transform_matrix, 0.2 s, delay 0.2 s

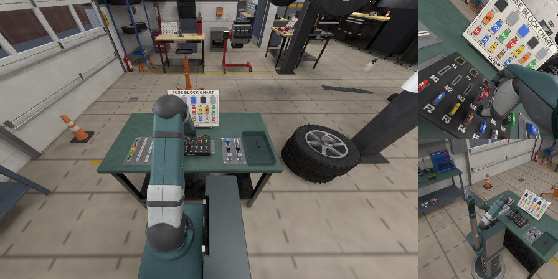R 69 -592 81, 0 0 -100, -1 -100 0, 14, tips 18 26 107, 17 66 108, 7 45 63. Base. Head -90 47. Camera -60 93 817, 0 -69 -73, -100 0 0
matrix: 1.000 -0.013 0.001 0.069 -0.013 -1.000 0.000 -0.592 0.001 0.000 -1.000 0.081; gripper: 0.014; thumb: 0.018 0.026 0.107; index: 0.017 0.066 0.108; middle: 0.007 0.045 0.063
base: 0.000 0.000 0.000
head: -1.570 0.814

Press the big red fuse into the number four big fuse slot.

matrix: 1.000 -0.013 0.001 0.068 -0.013 -1.000 -0.001 -0.593 0.001 0.001 -1.000 0.079; gripper: 0.000; thumb: 0.017 0.039 0.101; index: 0.020 0.052 0.101; middle: 0.007 0.045 0.064
